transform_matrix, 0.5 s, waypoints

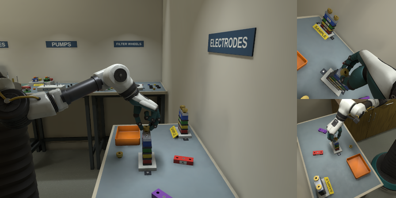R 504 -512 137, -1 0 -100, 95 -31 0, 18, tips 16 29 124, 24 62 125, 6 62 125, -9 40 58, -21 40 53. Base. Camera 110 -1108 432, 54 80 -26, 83 -56 0
matrix: 0.306 0.952 -0.006 0.504 0.952 -0.306 -0.004 -0.512 -0.006 -0.004 -1.000 0.137; gripper: 0.018; thumb: 0.016 0.029 0.124; index: 0.024 0.062 0.125; middle: 0.006 0.062 0.125; ring: -0.009 0.040 0.058; little: -0.021 0.040 0.053
base: 0.000 0.000 0.000

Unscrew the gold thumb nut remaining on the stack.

matrix: -0.514 0.858 -0.004 0.504 0.858 0.514 0.003 -0.513 0.005 -0.002 -1.000 0.137; gripper: 0.003; thumb: 0.015 0.041 0.120; index: 0.023 0.054 0.123; middle: 0.005 0.056 0.122; ring: -0.009 0.041 0.057; little: -0.021 0.041 0.051
base: 0.000 0.001 0.000
